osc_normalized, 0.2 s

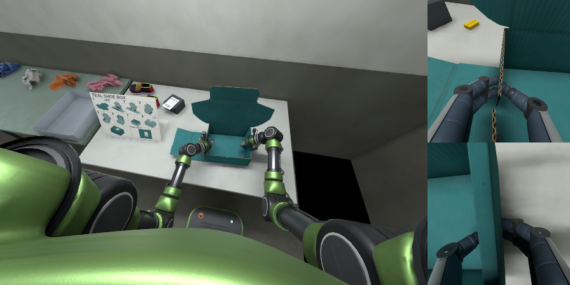R 572 -130 823, 17 6 -98, 9 -99 -4, 15, tips 0 -21 143, 12 11 144, -12 11 145. L 575 144 845, 77 4 -64, 6 -100 0, 0, tips 0 7 145, 12 -6 146, -12 -7 146. Base. Camera 98 13 1648, 49 9 -86, 18 -98 0

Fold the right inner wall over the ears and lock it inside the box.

[0.000, -0.002, 0.000, 0.076, 0.008, 0.001, 0.99, 0.000, 0.000, 0.000, 0.000, 0.000, 0.000, 0.000, 0.000, 0.000, 0.000, 0.000, 0.000, 0.000, 0.000, 0.000, 1.00, 0.000, 0.000, 0.000, 0.000, 0.000, 0.000, 0.000, 0.000, 0.000, 0.000, 0.000, 0.000]
